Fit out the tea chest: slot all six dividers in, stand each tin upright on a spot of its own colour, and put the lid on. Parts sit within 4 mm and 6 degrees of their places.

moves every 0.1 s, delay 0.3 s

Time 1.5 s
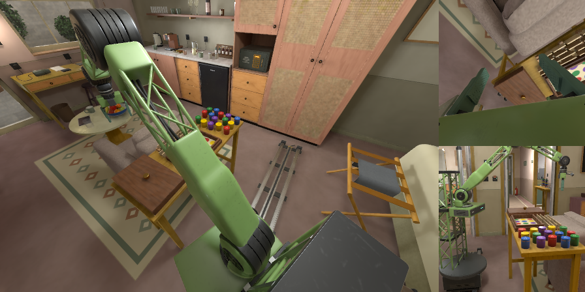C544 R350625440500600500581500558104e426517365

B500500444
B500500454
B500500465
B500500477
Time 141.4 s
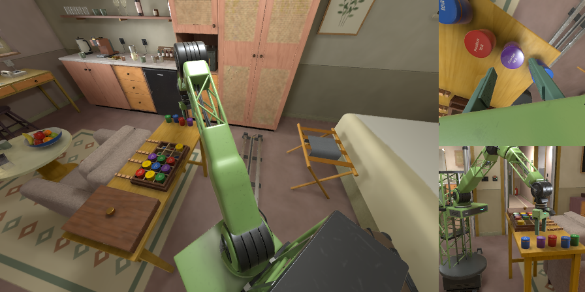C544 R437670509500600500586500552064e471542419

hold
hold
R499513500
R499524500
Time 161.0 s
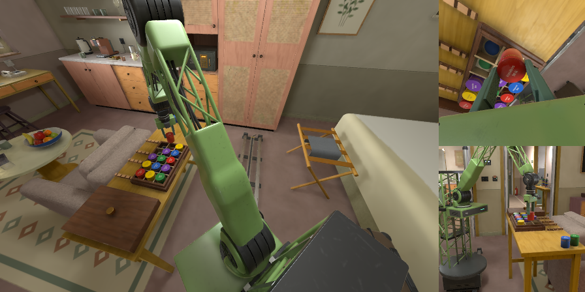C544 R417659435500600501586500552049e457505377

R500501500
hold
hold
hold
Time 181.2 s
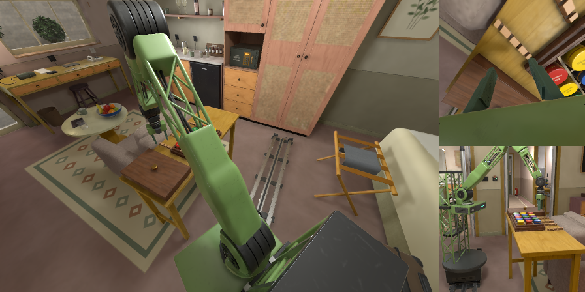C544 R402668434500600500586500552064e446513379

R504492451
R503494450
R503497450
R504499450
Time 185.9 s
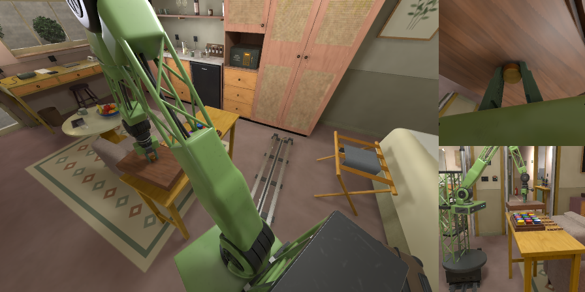C544 R408659387500600500579500561031e447495350

R523499530500482500500
R523498530500482500500
R523498530501482500500
R523498529501482499500
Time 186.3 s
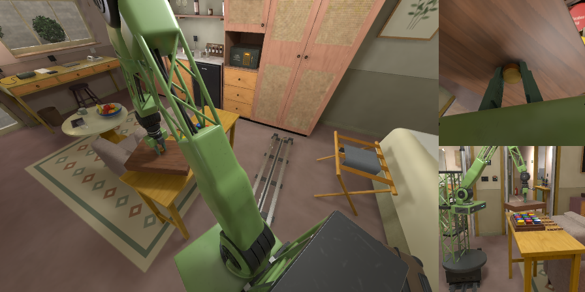C544 R418657399500600500558500581031e455493355

R523499529500482499500
R522499529500482500500
R523498530500482500500
R523498529500482500500
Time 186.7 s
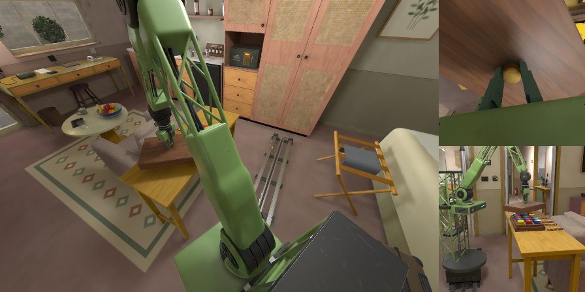C544 R428657412500600500533500595031e462494363

R523499530500482500500
R523498529501482500500
R523498529501482500500
R523498529500482500500
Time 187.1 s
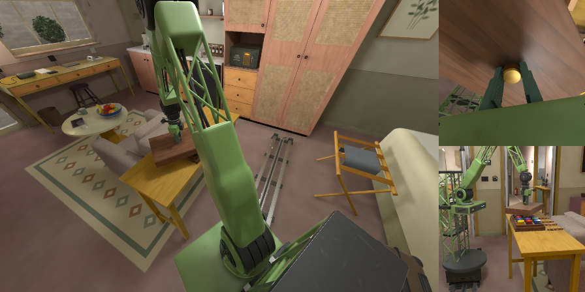C544 R437657424500600500504500600031e468496370

R523499530500482500500
R523499530500482500500
R523499529501482499500
R523502529501485499500
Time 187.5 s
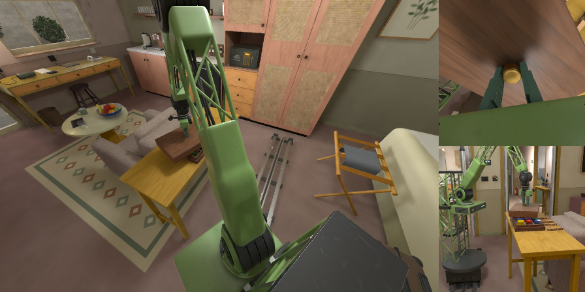C544 R448657437500600500475500597031e475498377

R521506526500489500500
R514514518500494500500
R506518508
R501513501
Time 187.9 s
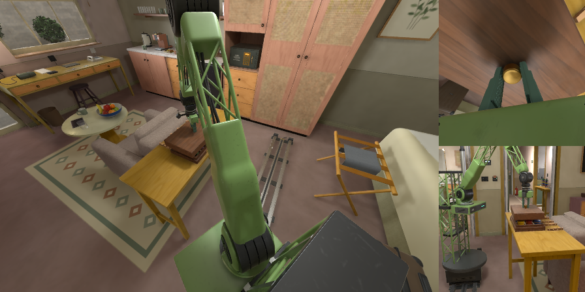C544 R457658450501600500452500587031e481501384

R500505500
hold
hold
hold
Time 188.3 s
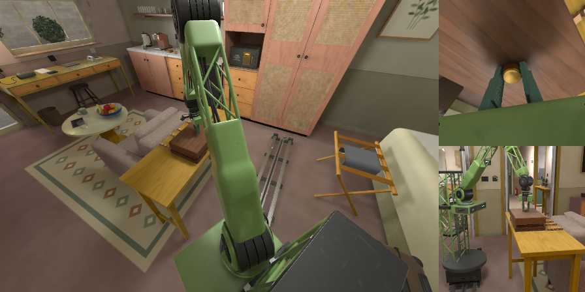C544 R460664453501600500449500586031e482506391

hold
hold
R500499499
hold
R500499500
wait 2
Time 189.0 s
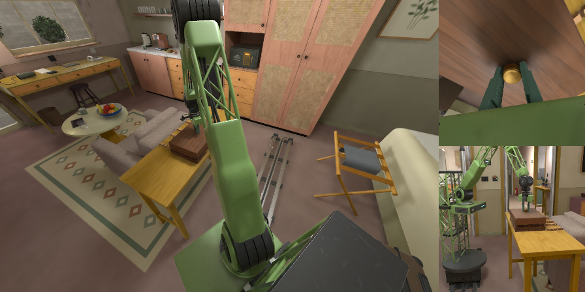C544 R460665453501600500449500586031e482506391

hold
R499501499500501500500
R499504498500502500500
R499508499
R500510500
R500509500
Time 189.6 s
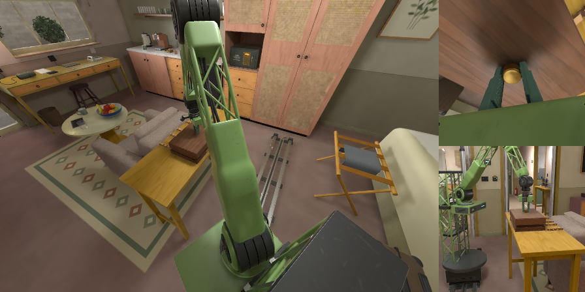C544 R460665453501600500449500586031e482507391

R500507500
R500504500
R500504500
hold
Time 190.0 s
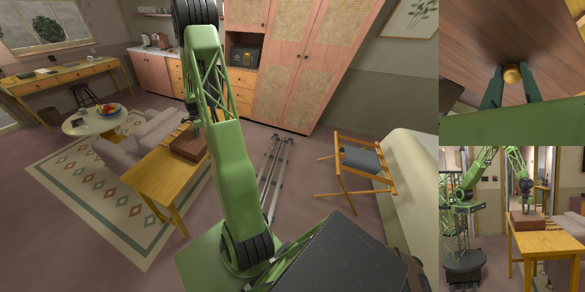C544 R460670453500600500450500587031e481509394

hold
R500500500
R500500500500500501519
R500499500
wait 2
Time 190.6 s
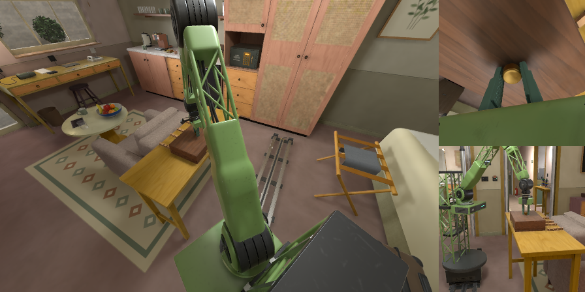C544 R459670453501600501450500587031e480510394

R500498500
R500486500
R500471500500500500520
R500458499
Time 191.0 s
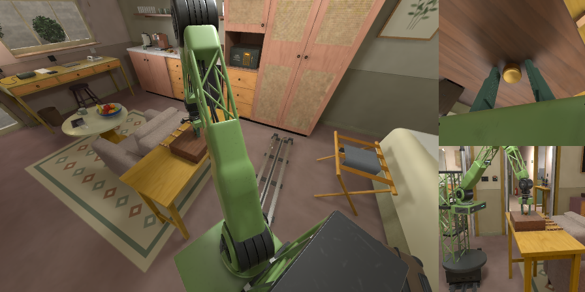C544 R459670453500600501450499587050e481509394

R500454500499500500540
R500458500
R500468500
R500483500
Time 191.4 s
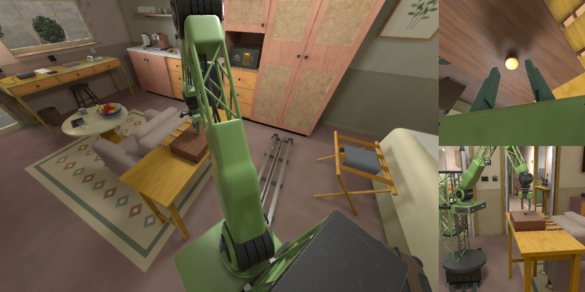C544 R459659453500600501450499587050e483503387

R500495500
hold
hold
hold
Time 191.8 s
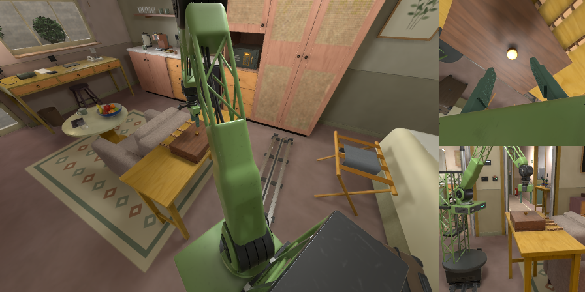C544 R459645453500600500450500587069e486497380

hold
hold
hold
hold
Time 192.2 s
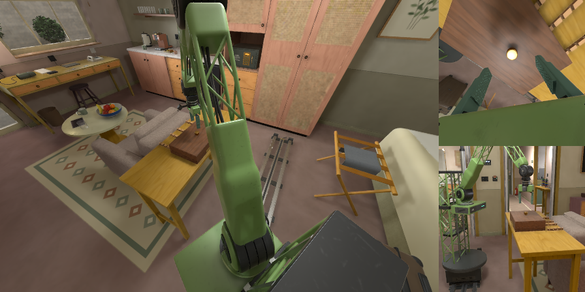C544 R459645453500600500450500587090e486497380

hold
hold
hold
hold
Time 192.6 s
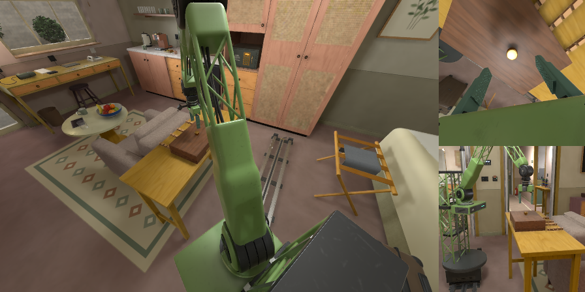C544 R459645453500600500450500587090e486497380

done
